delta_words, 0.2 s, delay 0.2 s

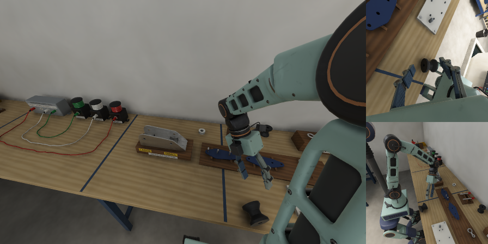R 261 472 256, 38 84 -40, 48 -54 -69, 78. Base. Camera 616, 0 63 77, 100 0 0

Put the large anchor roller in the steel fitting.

R right 6 down 1 near 9 tipaway 6 cw 17 tipright 3 B500500500
